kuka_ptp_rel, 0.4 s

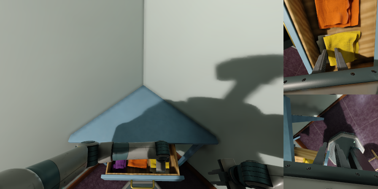R joints 4 80 -68 139 -154 58 -18, 220 -363 853, 8 9 -99, -100 -2 -8, 29. L joints 30 5 -89 94 -147 86 -7, 303 -114 730, -4 -7 -100, 100 -9 -4, 28. Torso joints 874. Base. Head 0 49. Camera 132 -3 1597, 66 0 -75, 0 -100 0

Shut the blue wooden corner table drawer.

L: PTP_REL {A1 0.40, A2 0.12, A3 0.07, A4 1.62, A5 -0.04, A6 1.35, A7 0.77}
